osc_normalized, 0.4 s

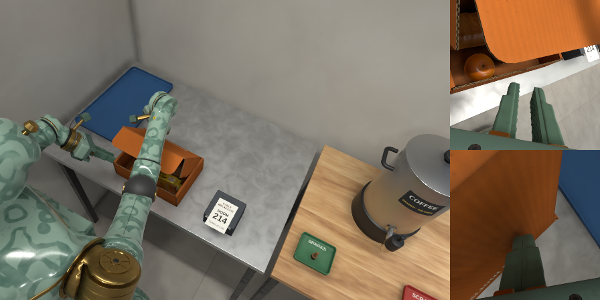R 581 55 168, 7 35 -93, 43 84 34, 0. L 395 86 206, 39 -63 -67, -51 -75 42, 14. Base. Camera -8 -442 1144, 55 19 -81, 46 -88 11

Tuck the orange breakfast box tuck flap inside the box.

[0.000, 0.002, -0.002, 0.000, 0.000, 0.000, 0.92, 0.084, -0.111, 0.238, -0.434, 0.043, -0.294, 0.82, 0.000, 0.000, 0.000]
